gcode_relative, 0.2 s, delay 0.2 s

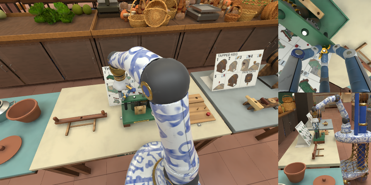R 465 197 201, 2 -4 -100, -24 97 -4, 12, tips 0 -16 147, 13 7 147, -10 5 146. Base. Head -5 48. Camera 19 144 722, 67 -6 -74, -9 -100 0

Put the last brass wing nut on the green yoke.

G91 G1 X0.1 Y0.0 Z-0.3 A0.0 B0.0 C-3.7 S0.4
M100 (thumb) 0.0 2.2 -1.1
M100 (index) -0.3 -1.5 -0.5
M100 (middle) -0.2 -0.4 1.1
